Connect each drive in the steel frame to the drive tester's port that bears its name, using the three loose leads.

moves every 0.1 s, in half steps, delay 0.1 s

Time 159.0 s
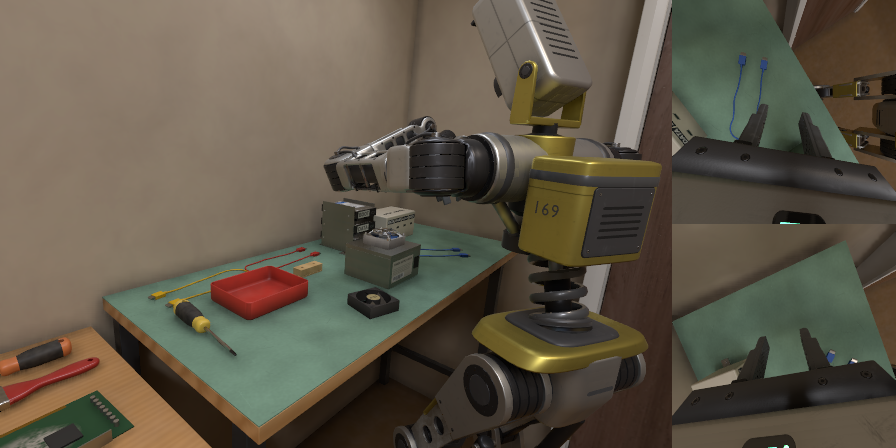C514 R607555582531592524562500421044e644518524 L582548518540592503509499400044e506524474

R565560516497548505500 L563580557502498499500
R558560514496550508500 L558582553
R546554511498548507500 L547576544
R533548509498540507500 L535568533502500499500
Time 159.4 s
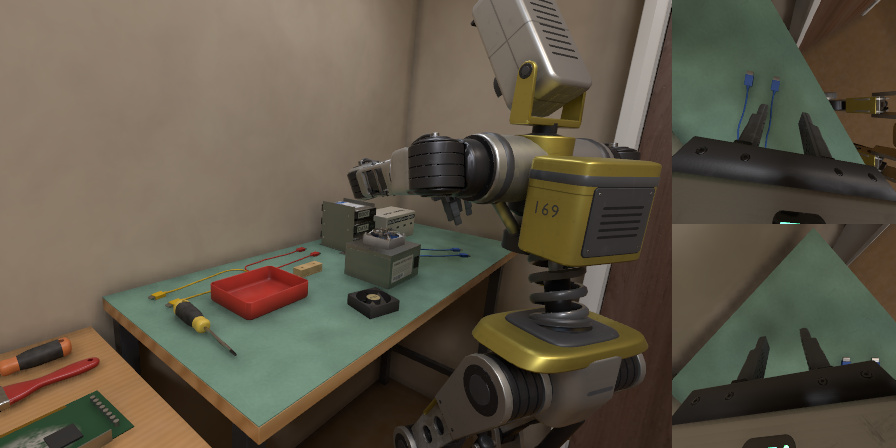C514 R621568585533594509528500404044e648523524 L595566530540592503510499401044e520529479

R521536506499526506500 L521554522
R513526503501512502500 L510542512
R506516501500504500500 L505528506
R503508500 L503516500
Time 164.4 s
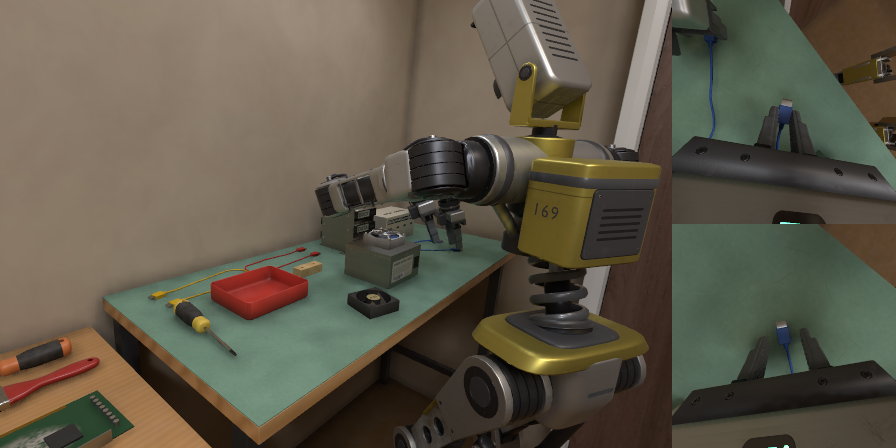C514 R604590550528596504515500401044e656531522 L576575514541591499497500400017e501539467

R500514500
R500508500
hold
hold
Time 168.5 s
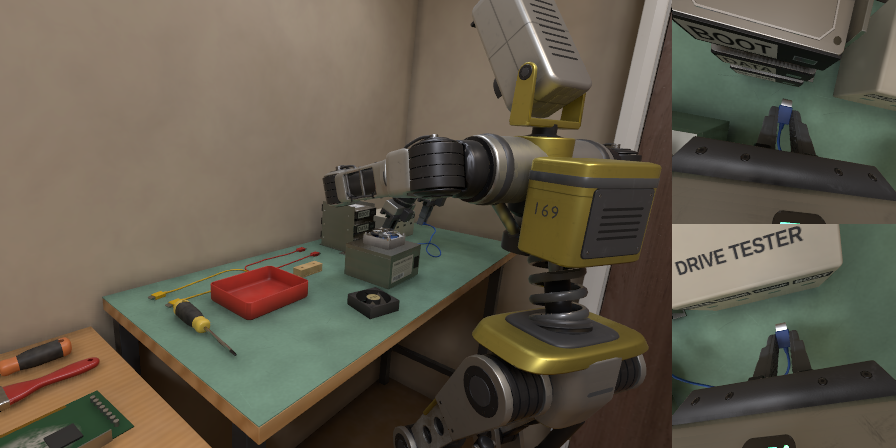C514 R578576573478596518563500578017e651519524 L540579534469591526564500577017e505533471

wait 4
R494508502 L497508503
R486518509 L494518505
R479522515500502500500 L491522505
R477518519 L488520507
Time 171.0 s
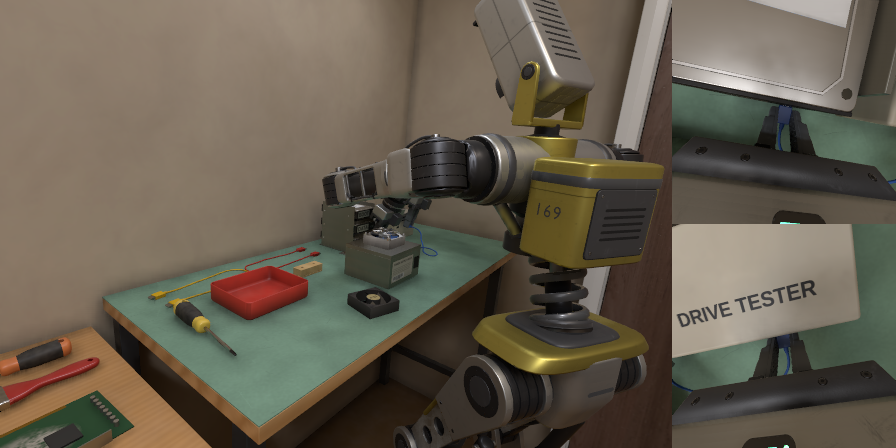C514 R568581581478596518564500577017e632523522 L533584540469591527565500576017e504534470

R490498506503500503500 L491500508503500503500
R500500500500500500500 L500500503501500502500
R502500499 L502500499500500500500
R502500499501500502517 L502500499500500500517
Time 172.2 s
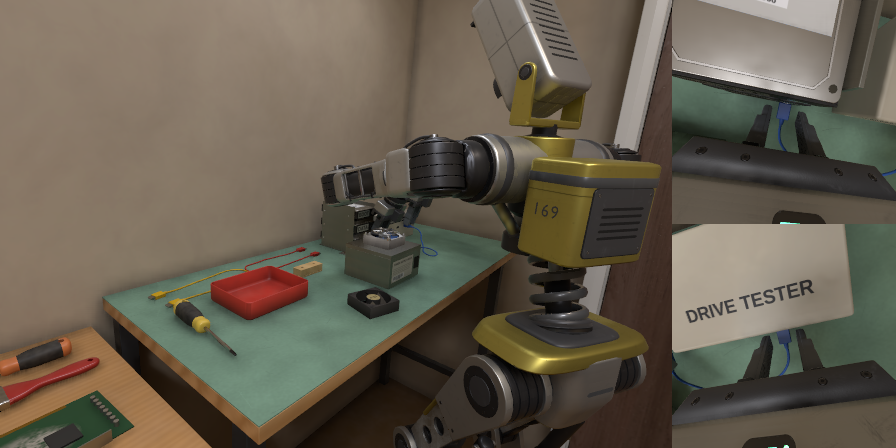C514 R568577580478596518564500577034e635521523 L535580539469591527565500576034e504533470

R512424477496530498500 L513402478501524502500
R510412471496552498535 L508390472503544503510
R505414465497562497500 L501392470505556503500
R502422462495566497500 L496402470505562503500
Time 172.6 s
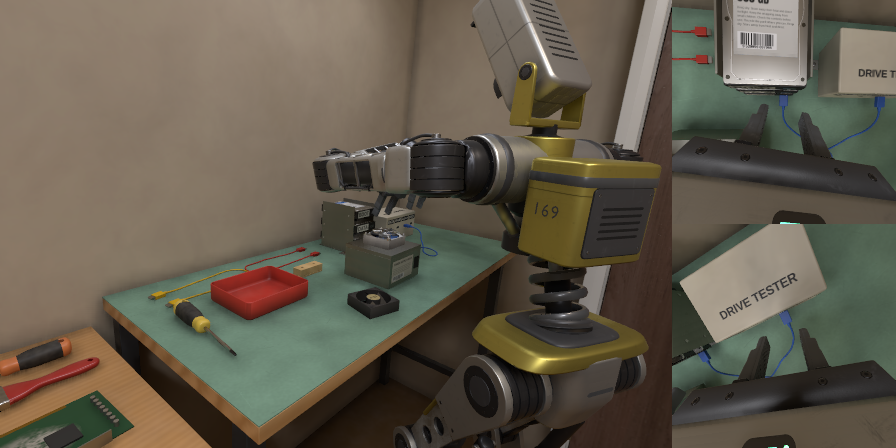C514 R571560574485596522583500556058e640512524 L537558534474590535581500559044e498524469

R498434463493568498500 L491416471504564502500
R496444464496566498500 L488428473504562502500
R496458467496560498500 L491446476506556501500
R497470471494552499500 L493460480506548501500
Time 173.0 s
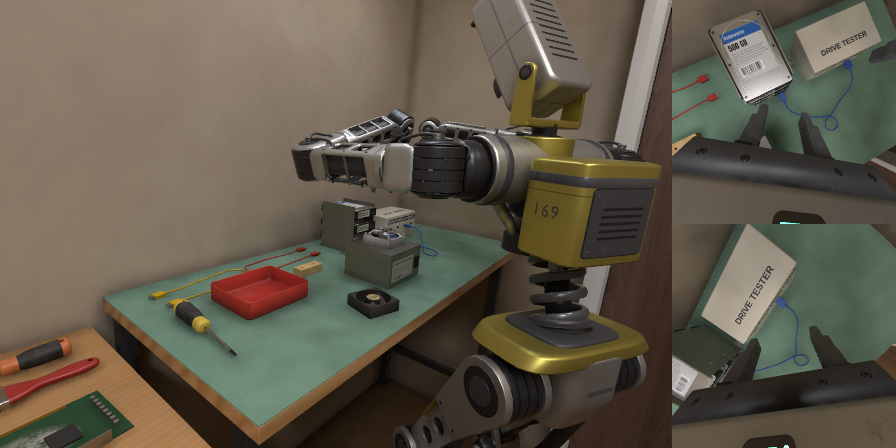C514 R570546566497597524599500510069e637503523 L535540527492588547599500516044e487517459

R499480480496540501500 L496476485503536500500
R501486486497528500500 L497486490500526500500
R501494492499514498500 L501494494500514500500
R500500497500504500500
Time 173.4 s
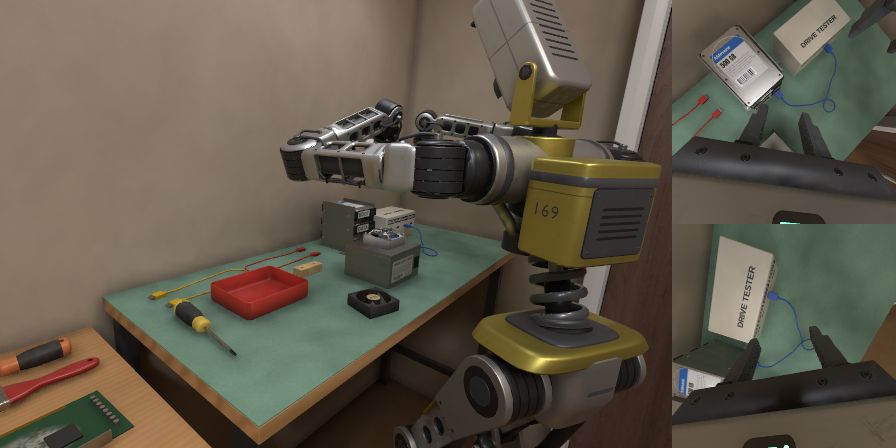C514 R570542562504598521599500483069e633500522 L534535524505587549600500491044e482516453

hold
hold
B500500501
B502500509
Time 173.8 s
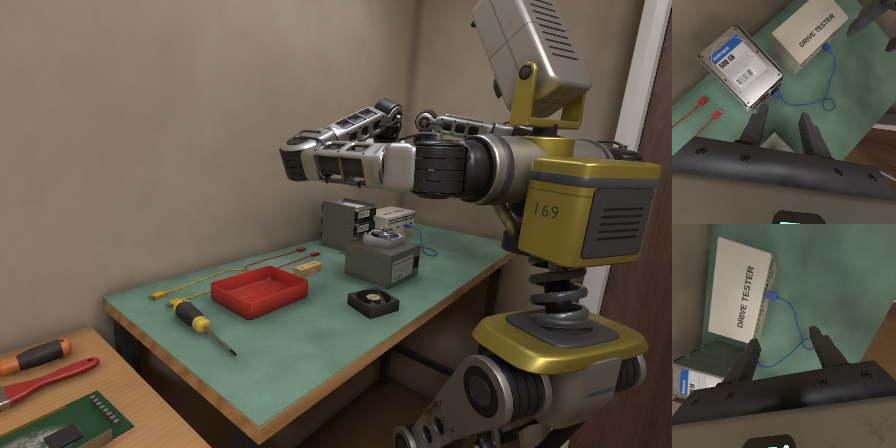C514 R570542562504598521598500483069e633500522 L534535524505587549600500490044e482516452

B504500522
R497500500 L497500500 B507500538
R496500498 B510501551
B512501561
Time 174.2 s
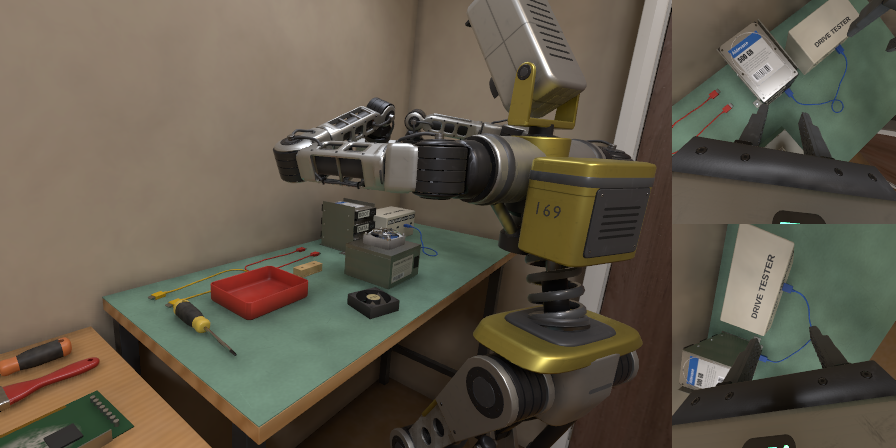C514 R558542561502598521600500491069e626500525 L525535520501587549600500499044e480516447

R497500500 L497500500 B512501567
B513500570
B513500568
B512501562
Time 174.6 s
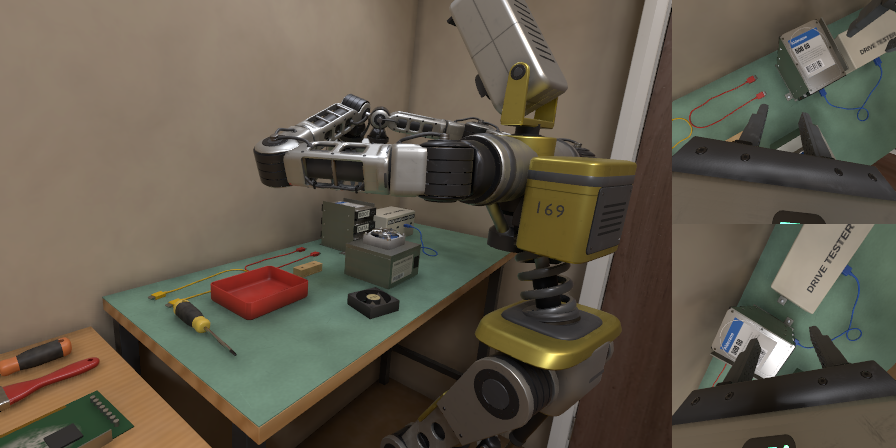C514 R530542555498598521600500509069e602500533 L505535509492587549599500517044e474516427

B510501553
B507501541
R501500502 B504500526
B502500510
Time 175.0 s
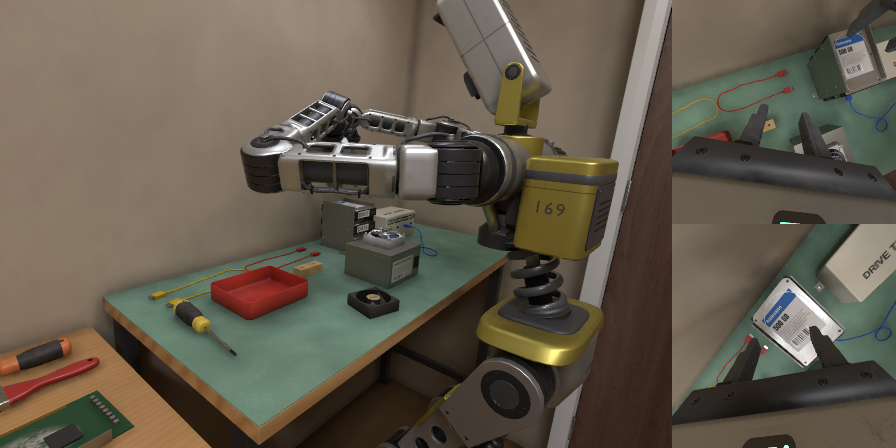C514 R505542545495598520597500526069e581500535 L489535496484587547594500533044e472516410

R504500502 L503500503
hold
hold
hold
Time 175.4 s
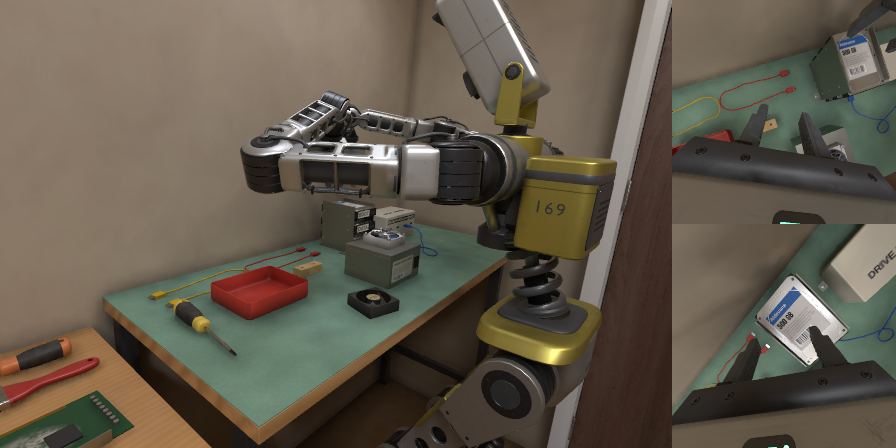C514 R505542545494598520596500527069e579500536 L488535495483587547594500534044e472516408

hold
hold
R493502485500508500500 L485502504500508500500
R484504469499520498500 L468504506501520502500
R473514449497530500500 L448512510503532500500
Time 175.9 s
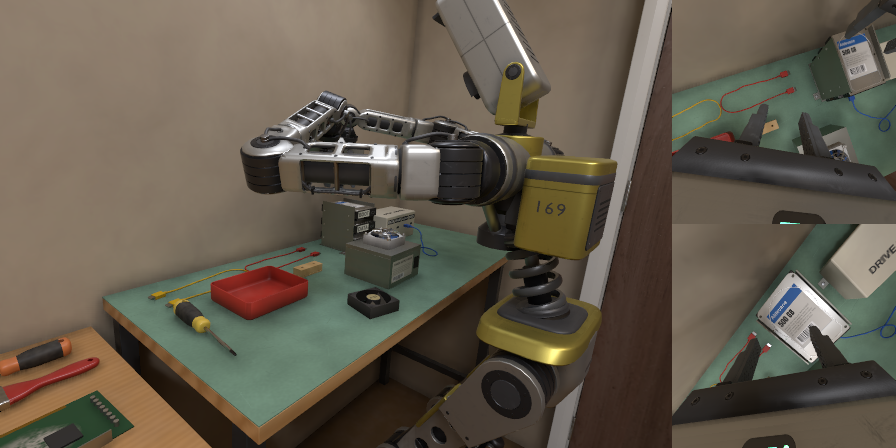C514 R504543543495598520597500522069e578500535 L486536496485587547595500530044e472516408

R468526433497540500500 L433524514504542499500
R462542420497548500500 L422542519504548499500
R457560414497554500500 L413556518506554501500
R459576420496554501500 L418572517506556501500
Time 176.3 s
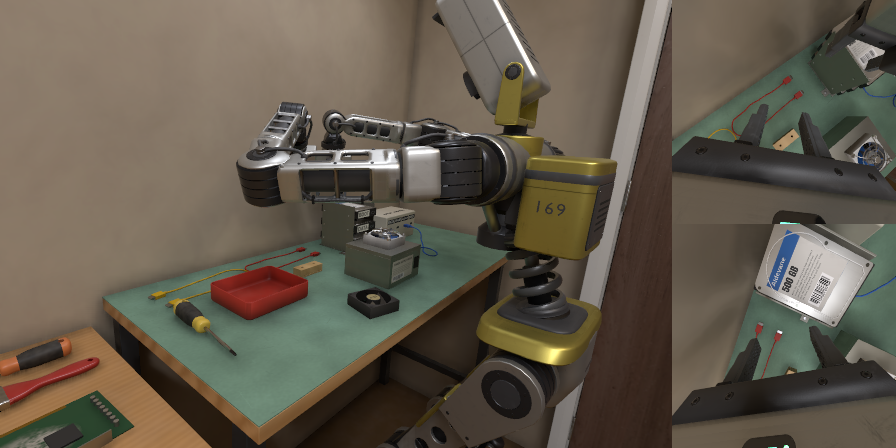C514 R496550528502598519600500491069e568502527 L471543499502586552600499498044e472521404

R465588430496552501500 L430584516506552501500
R475588451496546501500 L448584512504538502500
R483580467497536503500 L467578507503524503500
R493564482498522501500 L483562504
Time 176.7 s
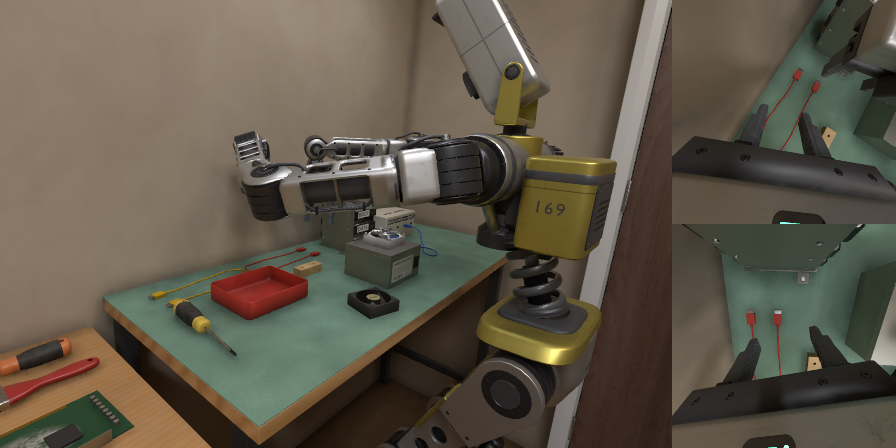C514 R489568515508599514589500455069e557512513 L457560502519584551594499466044e473528408

R496548493 L493546504500502500500
R497530497500502500500 L496528501
R499516498 L499518498
R500506500
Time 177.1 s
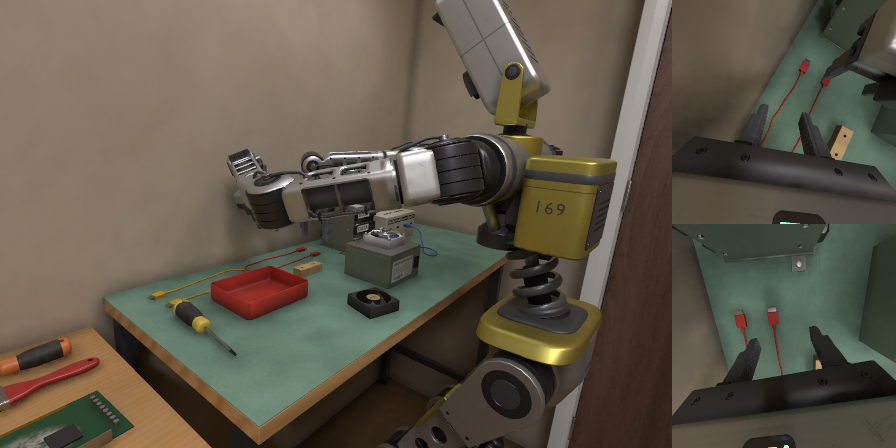C514 R488578513508599513586500449069e556518510 L455569503521584551593499463044e475532410

hold
hold
hold
R506512508500502500500
R510526515500504500500
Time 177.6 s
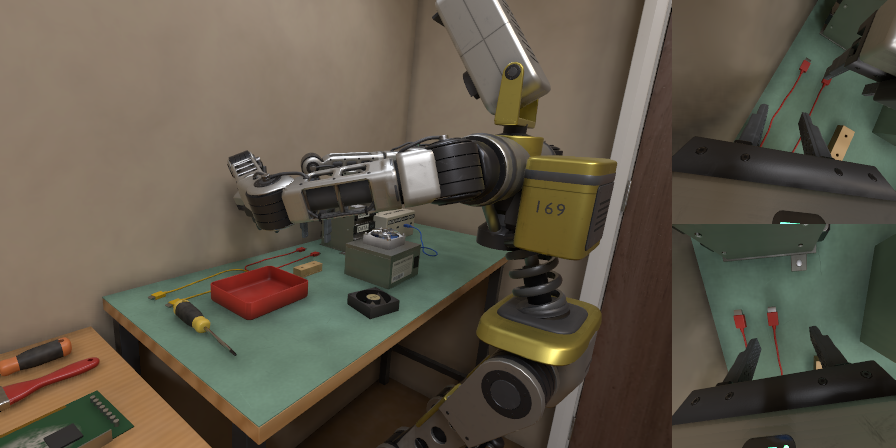C514 R488578513508599513586500449069e556518510 L456570503520584551593500463044e475532410

R511538517500504500500
R510544515500504503500
R507542512501504502500
R504538507500502500500
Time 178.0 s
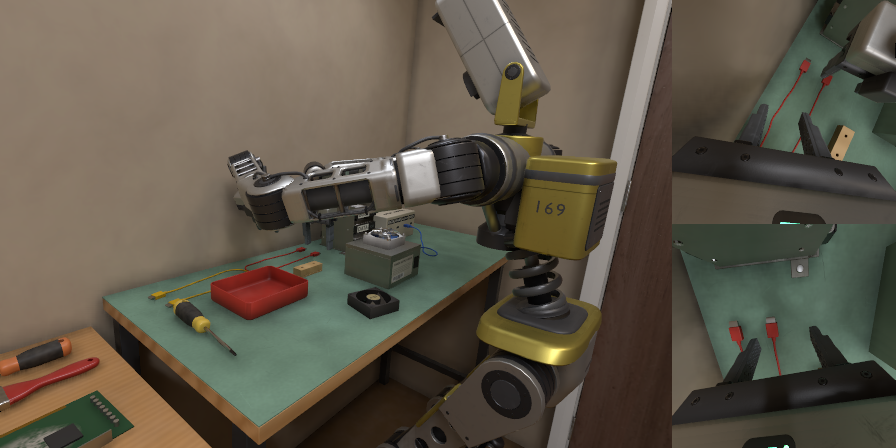C514 R490585516508599513584500446069e558522513 L455569503520584551593500463044e475532410

R500528503
R501520502
R500510500
R500506500
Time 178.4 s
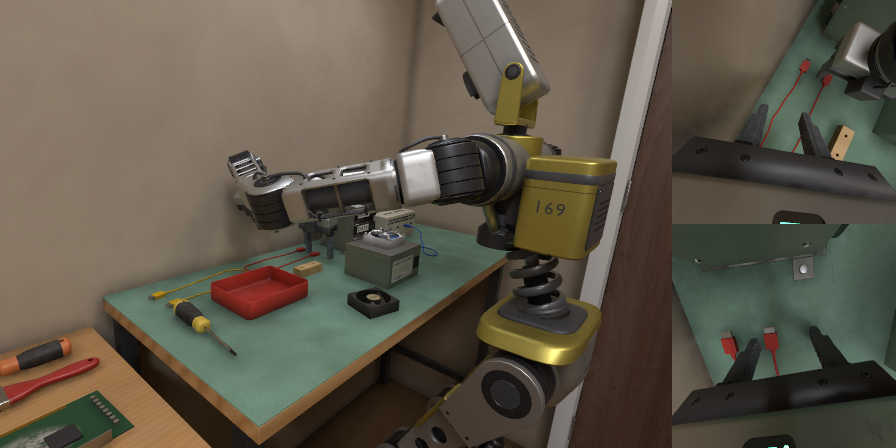C514 R491592517508599513584500446069e558525512 L455569503520584551593500463044e475532410

hold
R500504500500500500460
R500504500500500500460
R498504501501500502460
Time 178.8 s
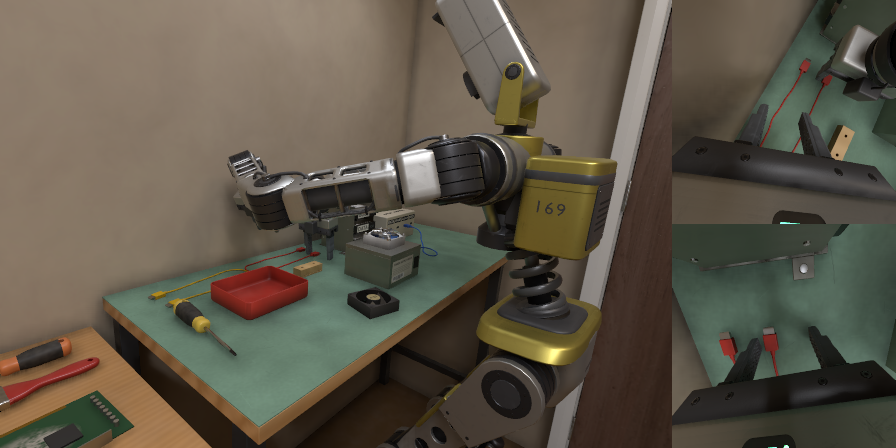C514 R491592517508599513584500446052e558526512 L456569503520584551593500463044e475532410

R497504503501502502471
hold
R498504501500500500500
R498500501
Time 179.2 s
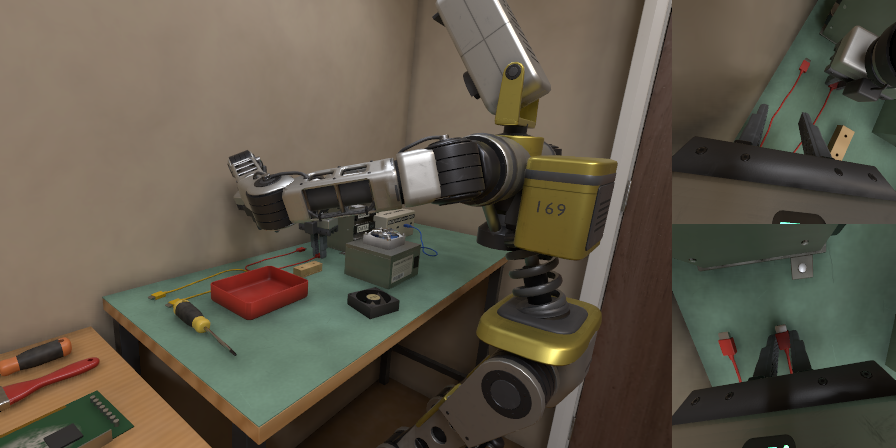C514 R491592517508599513584500445017e558526512 L456569503520584551593500463044e475532410

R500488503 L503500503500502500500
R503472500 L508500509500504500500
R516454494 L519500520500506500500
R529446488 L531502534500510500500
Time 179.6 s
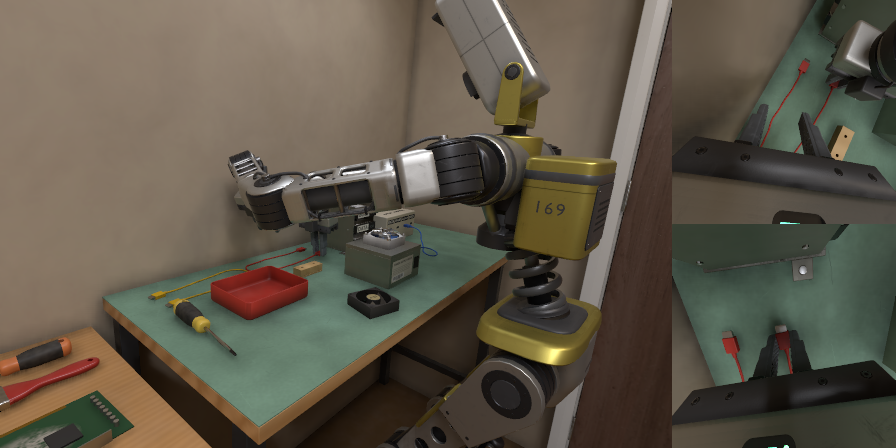C514 R491590517508599513584500445017e558524513 L456569504521584550592500462044e475532411

R548448483 L548506551500512500500
R563458479 L561512564500512500500
R563472479 L560516562501512502500
R553486479 L548520551501510502500
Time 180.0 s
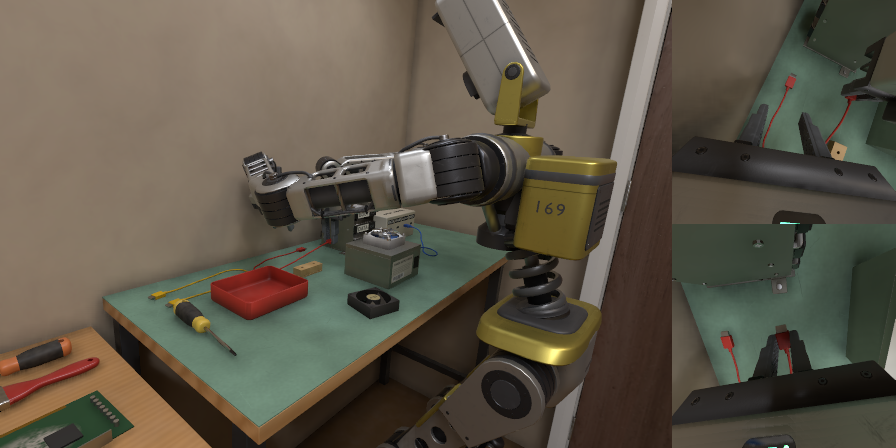C514 R501579513508599513584501445017e566518526 L466571514525584549589500454044e477533420

R541494484 L532522536500508500500
R532498489 L522522523500506500500
R520500493 L510518512500504500500
R510500494 L504512505
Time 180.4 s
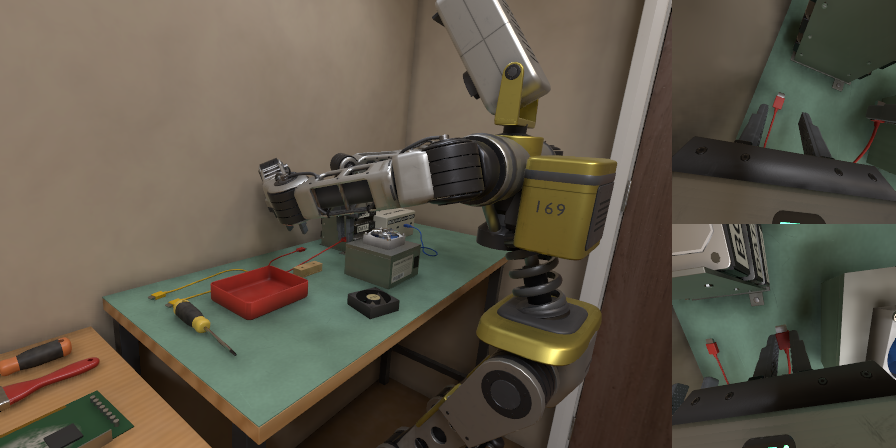C514 R510577510508599513584501445017e572517532 L474575523528584547586500448044e481534428

hold
L500502500
hold
hold
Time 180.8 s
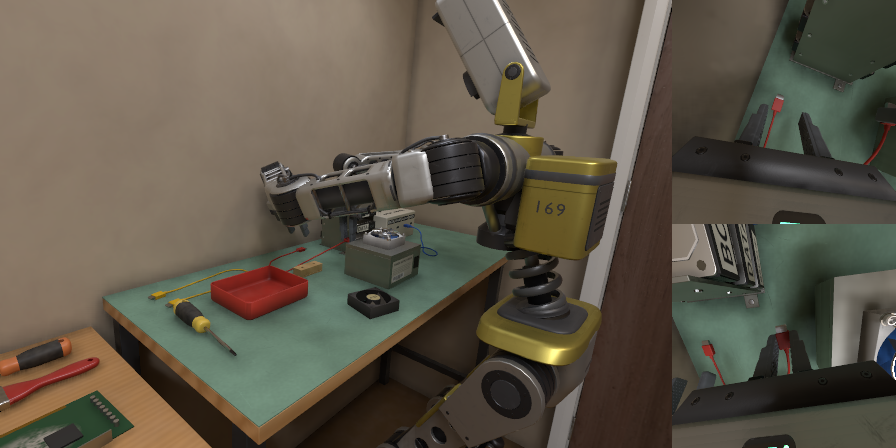C514 R512577509508599513584500445017e572517532 L475577523528584547585500448044e482535429

L506512508
L510526515
L513538518
L510544518500502500500
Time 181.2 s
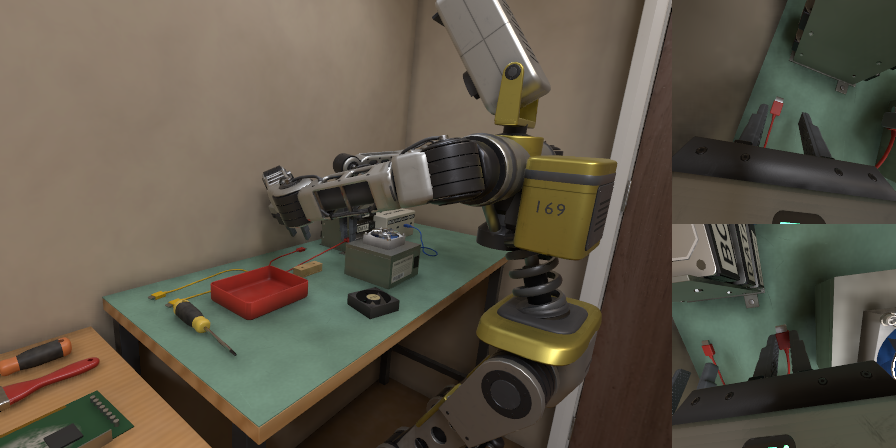C514 R512577509508599513584500445017e572517532 L476581525529584547585500448044e483536431

L506544513
L502538509
L501528504
L501520502
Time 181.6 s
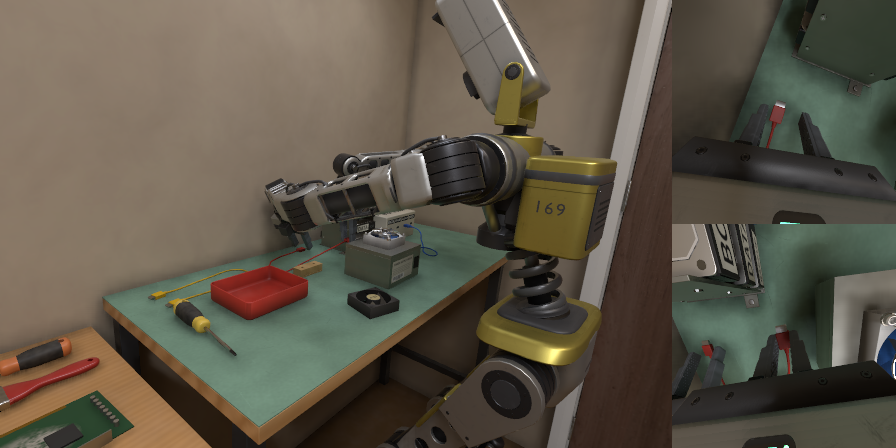C514 R512577509508599513584500445017e572517532 L477589528529584546585500447044e486539435

L500512500
L500506500
L500502500
L500502500500500500460
L500502500500500500460
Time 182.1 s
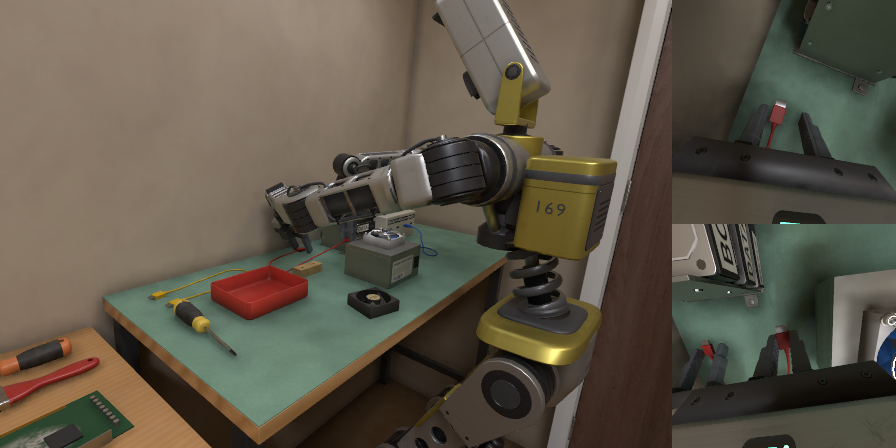C514 R512577509508599513584500445017e572517532 L478592528529584547585500447044e487540435

L500502500500500500460
L500502500500500500483
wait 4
R504490505500498500500 L500486500
R508476506500494500500 L502466499
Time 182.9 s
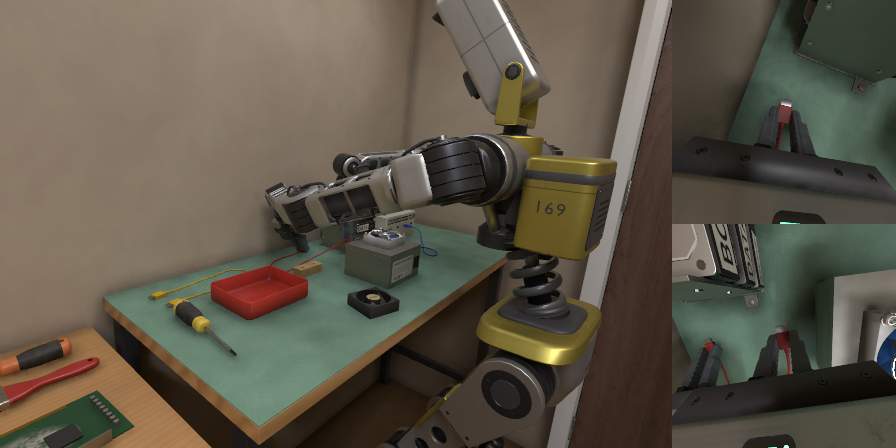C514 R512577509508599513584500445017e572517532 L478592528529584547585500447017e487540435

R515458511500488500500 L503438497
R521444516500484500500 L508420494
R532428523500480500500 L514400491500498500500
R541418531500476500500 L522390489500494500500
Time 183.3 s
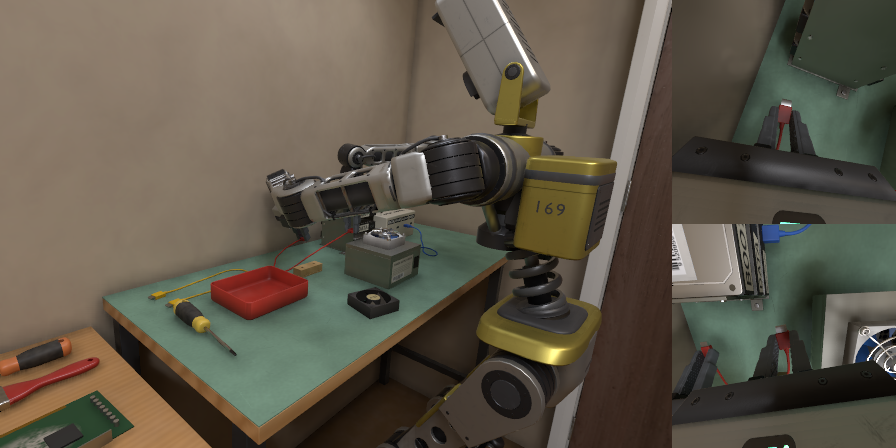C514 R515569512507599514588501452017e576512535 L478580527529584547585500447017e484536433

R551412536499474498500 L531384487500486500500
R556414542500474497500e564446530 L537388485500480500500
R561416545502472499500e571440526 L545392486500476500500
R569420549500470500500e585440523 L554396486500472497500
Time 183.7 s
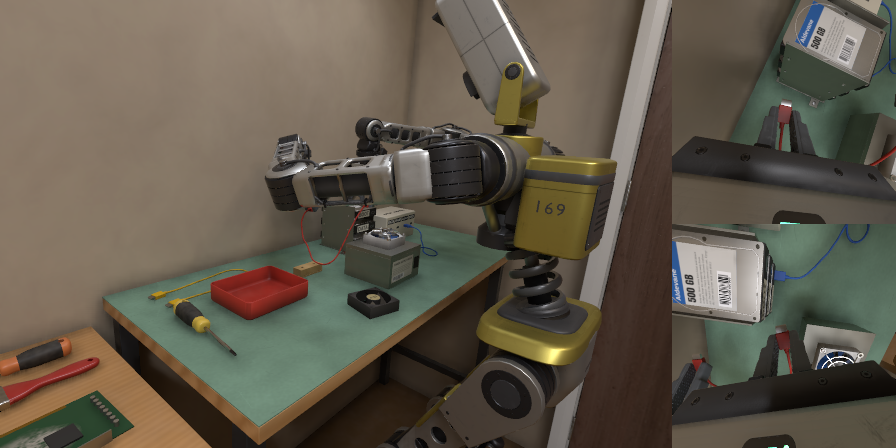C514 R525550519504599515595500470017e588502542 L484555524524584549590501456017e479526427

R575424552500468500500e592450520 L565404490500470497500
R579430557500468500500e595458514 L573412494499468498500
R581442560502464499500e601472512 L582424499500464500500
R585454564500460497500e603492511 L592438504500460500500
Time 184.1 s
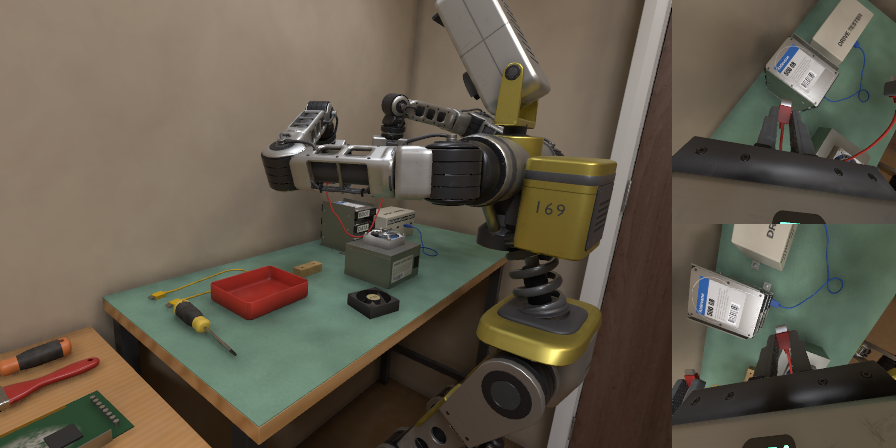C514 R539535529501599516600501490017e608491546 L496536522514583553596500474017e478516427

R589472566499456498500 L598460512499456498500
R586492566500450500500 L602482519499452498500
R578522562502446499500 L599514524500450500500
R566546557502446499500 L590542527500448500500
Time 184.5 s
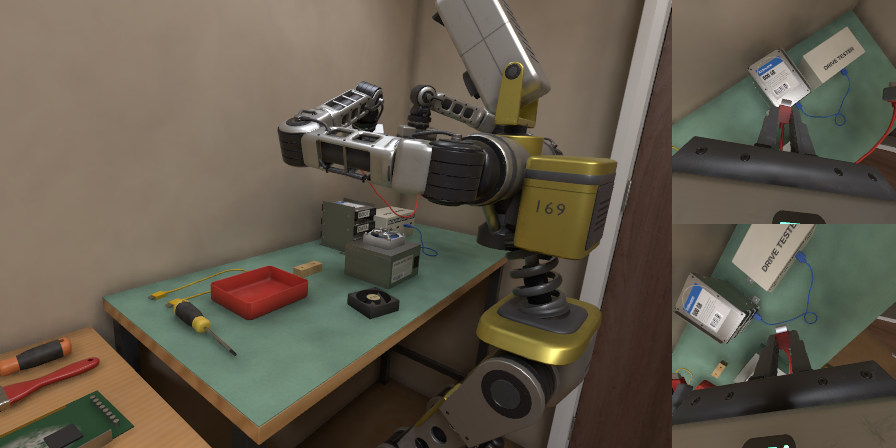C514 R561527544495599514596501526017e631494548 L519524524495584555600500509017e485505438

R551570549502446499500 L573570528500448497500e568512576
R536586537500446500500e563544489 L557588528500448497500e566532567
R523596528500452500500e546542490 L539602525500448500500
R512598521501460502500e532536492 L527608519500452500500
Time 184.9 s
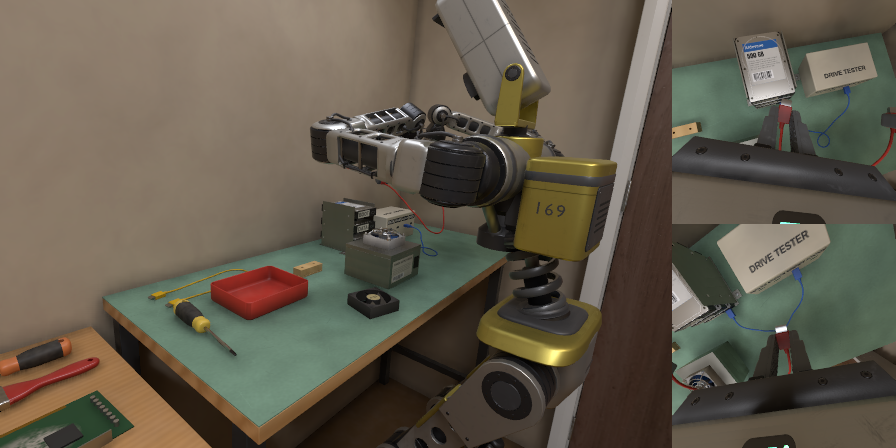C514 R573541555490599512578500562017e648504546 L536538530475584548589500546017e499507454

R507590515501474502500 L514600514502458499500
R501574510 L505584509502466499500
R498556504500498500500 L501564504500478500500
R497540503 L500548503500488500500
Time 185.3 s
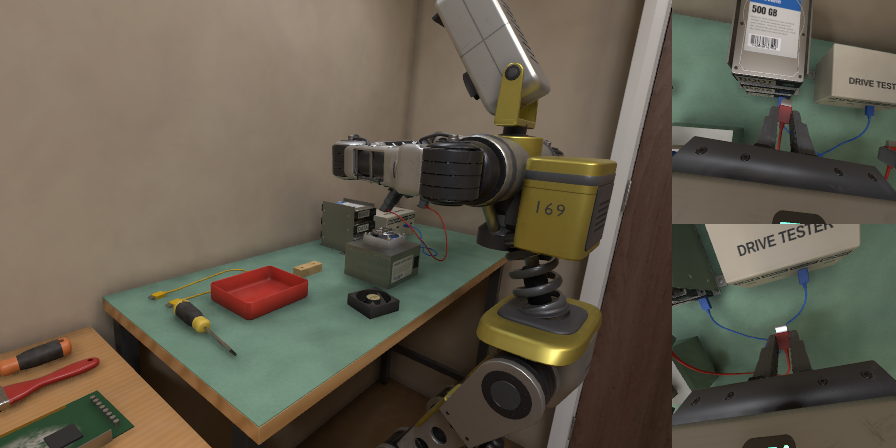C514 R575559558488599510564500577017e653511545 L540557533462584539571500570017e510517462

R498526501 L498530501
R498516501 L498518501500498500500
L498508501
hold
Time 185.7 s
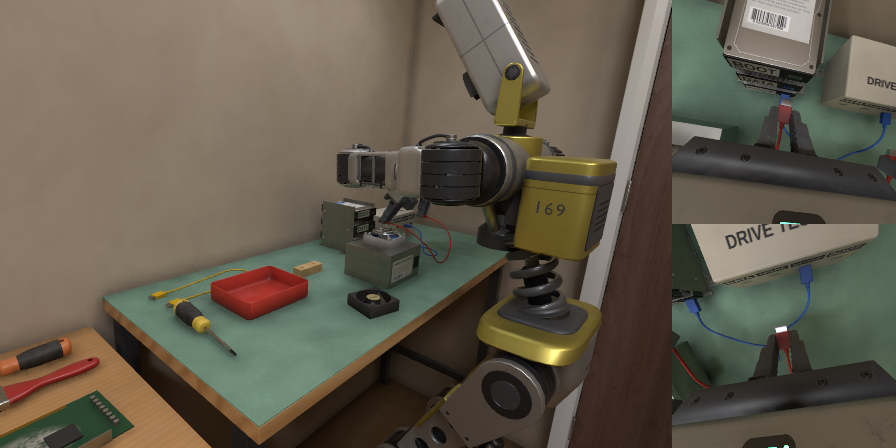C514 R574567559488599510564500577017e653512545 L539567534458584536565500576017e512520463

L500500500
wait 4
L498508501
L498516504
L496520508
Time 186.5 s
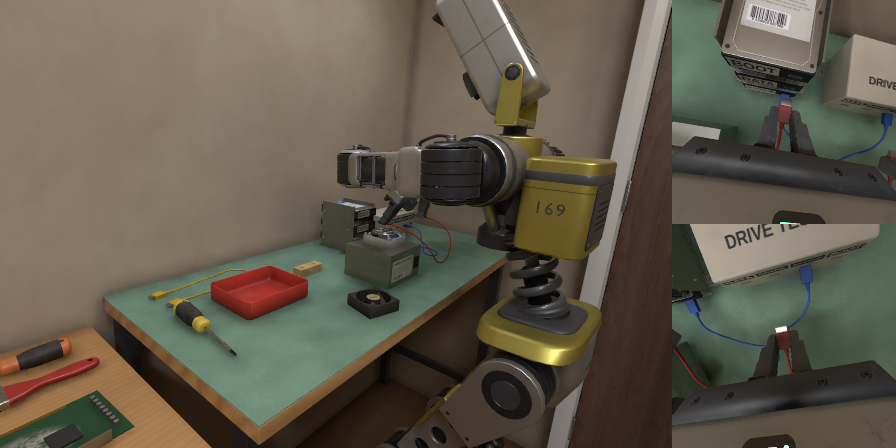C514 R574567559488599510564500577017e652512545 L539568534458584536565500576017e512521463

L493520511500498500500
L491516511
L492510509
L491504508
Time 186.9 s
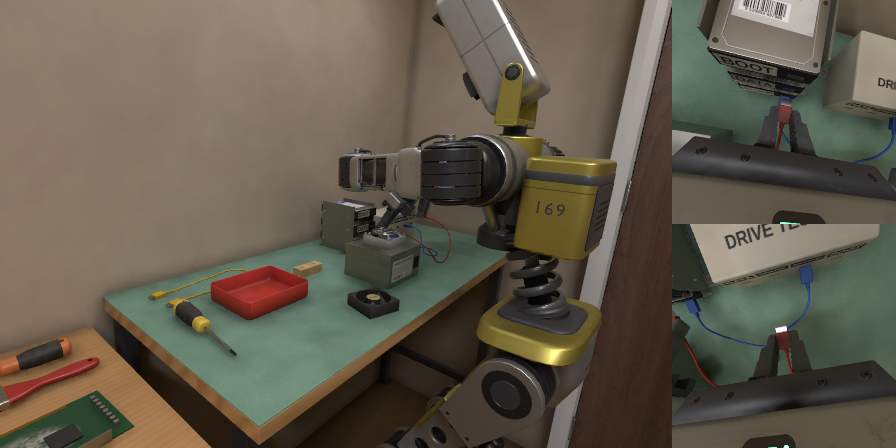C514 R574567559488599510564500577017e652512545 L538572536458584535564500577017e513523463

L491500508
L489500509
L491500508
L492500506
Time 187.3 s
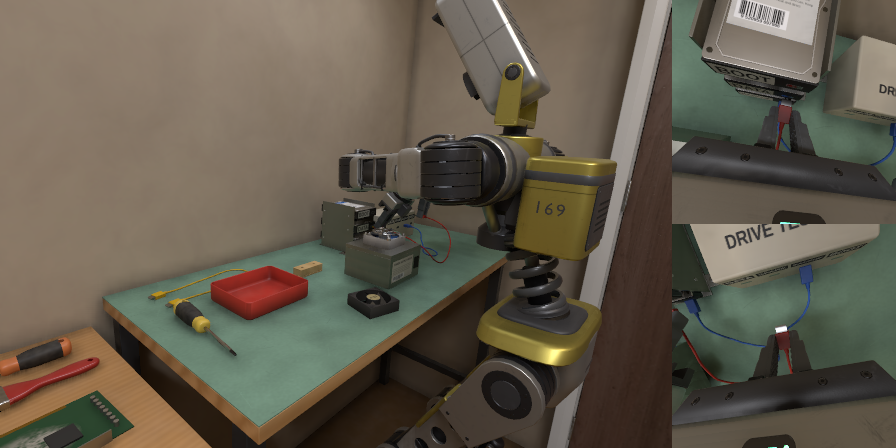C514 R574567559488599510564500577017e652512545 L536573538458584535564500577017e513523463

L491498508
L488500510501500502500
L483500514505500503500
L479500518507500505500
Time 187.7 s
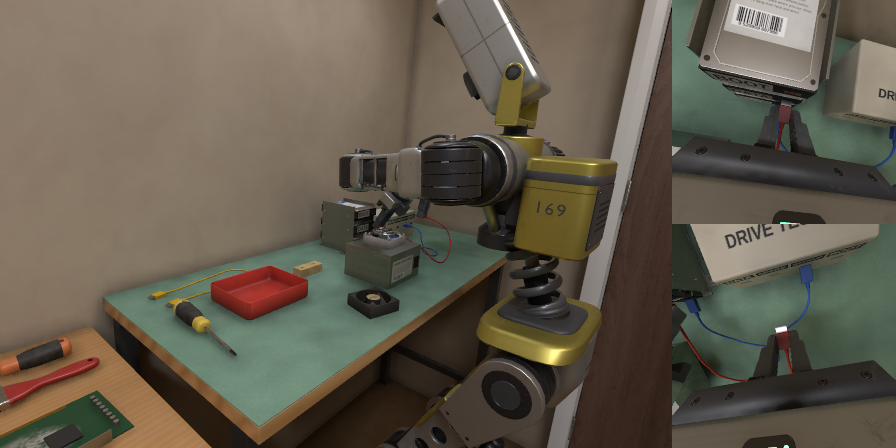C514 R574567559488599510564500577017e652512545 L535573539458584535564501576017e513523463

L474500522
L475500521505500506500
hold
hold
